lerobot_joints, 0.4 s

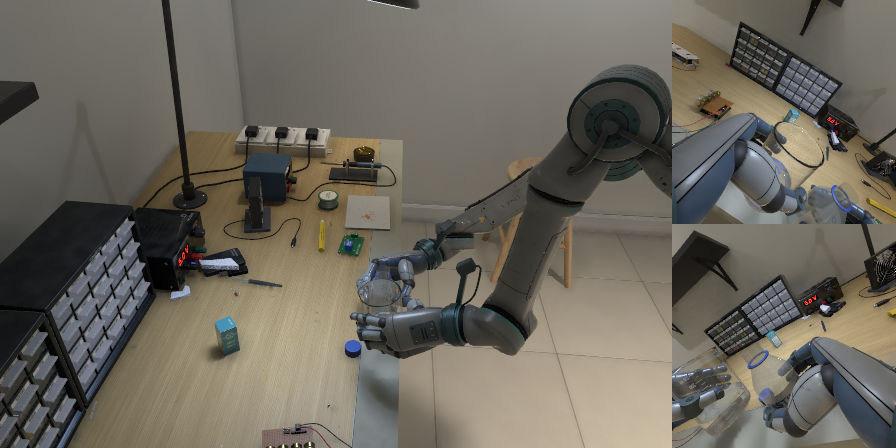R joints 72 12 67 53 46 -28 -50, 629 143 59, -20 92 -32, 98 21 -1, 44, tips 15 14 122, 21 73 123, 4 74 123, -12 75 119, -28 70 107. L joints 124 -3 -3 119 -11 71 63, 593 215 111, 77 -48 -43, -49 -87 10, 63, tips 15 -9 122, 21 -91 123, 4 -84 123, -12 -85 120, -27 -84 106. Torso joints 791. Camera 287 832 760, 44 -70 -57, -85 -53 0
{"right_j1.pos": 71.8, "right_j2.pos": 11.8, "right_j3.pos": 67.4, "right_j4.pos": 52.8, "right_j5.pos": 46.1, "right_j6.pos": -27.9, "right_j7.pos": -50.3, "right_grip.pos": 48, "right_thumb_x.pos": 15.2, "right_thumb_y.pos": 14.3, "right_thumb_z.pos": 122.3, "right_index_x.pos": 21.3, "right_index_y.pos": 73.1, "right_index_z.pos": 122.7, "right_middle_x.pos": 4.0, "right_middle_y.pos": 74.1, "right_middle_z.pos": 122.8, "right_ring_x.pos": -11.9, "right_ring_y.pos": 75.4, "right_ring_z.pos": 119.3, "right_little_x.pos": -28.0, "right_little_y.pos": 70.0, "right_little_z.pos": 107.5, "left_j1.pos": 124.1, "left_j2.pos": -3.4, "left_j3.pos": -3.1, "left_j4.pos": 118.5, "left_j5.pos": -11.1, "left_j6.pos": 70.5, "left_j7.pos": 63.1, "left_grip.pos": 68, "left_thumb_x.pos": 15.2, "left_thumb_y.pos": -9.0, "left_thumb_z.pos": 122.3, "left_index_x.pos": 21.1, "left_index_y.pos": -90.6, "left_index_z.pos": 122.5, "left_middle_x.pos": 4.1, "left_middle_y.pos": -83.8, "left_middle_z.pos": 123.0, "left_ring_x.pos": -12.4, "left_ring_y.pos": -85.2, "left_ring_z.pos": 119.7, "left_little_x.pos": -27.5, "left_little_y.pos": -84.2, "left_little_z.pos": 105.8, "t1.pos": 791.0}

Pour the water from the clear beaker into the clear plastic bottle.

{"right_j1.pos": 71.8, "right_j2.pos": 11.9, "right_j3.pos": 67.4, "right_j4.pos": 52.9, "right_j5.pos": 46.1, "right_j6.pos": -27.8, "right_j7.pos": -50.4, "right_grip.pos": 31, "right_thumb_x.pos": 14.9, "right_thumb_y.pos": 34.4, "right_thumb_z.pos": 118.3, "right_index_x.pos": 21.0, "right_index_y.pos": 62.0, "right_index_z.pos": 120.9, "right_middle_x.pos": 4.2, "right_middle_y.pos": 67.7, "right_middle_z.pos": 121.2, "right_ring_x.pos": -12.5, "right_ring_y.pos": 72.1, "right_ring_z.pos": 118.6, "right_little_x.pos": -27.9, "right_little_y.pos": 69.3, "right_little_z.pos": 107.5, "left_j1.pos": 131.0, "left_j2.pos": -8.0, "left_j3.pos": 6.1, "left_j4.pos": 129.4, "left_j5.pos": -0.5, "left_j6.pos": 73.1, "left_j7.pos": 58.8, "left_grip.pos": 52, "left_thumb_x.pos": 16.4, "left_thumb_y.pos": -28.1, "left_thumb_z.pos": 120.0, "left_index_x.pos": 21.1, "left_index_y.pos": -85.5, "left_index_z.pos": 123.3, "left_middle_x.pos": 4.3, "left_middle_y.pos": -74.5, "left_middle_z.pos": 121.8, "left_ring_x.pos": -11.9, "left_ring_y.pos": -82.4, "left_ring_z.pos": 119.7, "left_little_x.pos": -27.6, "left_little_y.pos": -83.5, "left_little_z.pos": 105.8, "t1.pos": 791.1}
